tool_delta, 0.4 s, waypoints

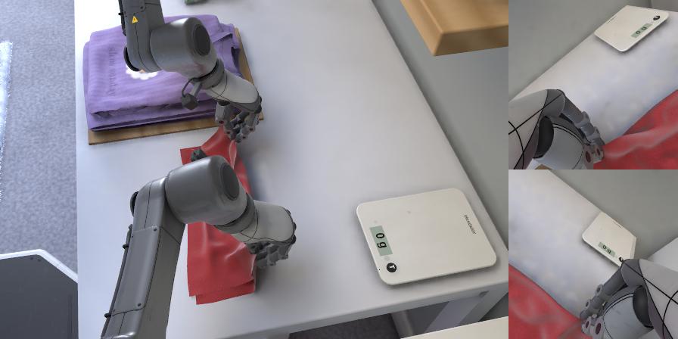R 20 788 412, -14 99 -3, 98 14 17, 0, tips 18 45 133, 25 57 136, 4 54 135, -11 52 132. L -28 788 661, -15 99 -2, -97 -15 -17, 0, tips 19 -50 132, 24 -60 135, 6 -56 134, -11 -54 131. Base. Camera 868, 1 81 59, 100 -2 0

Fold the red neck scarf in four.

R499526515503500500500t505537480i494474487m501489494 L500474514497500500500t504469481i497522489m500509495 B500500500
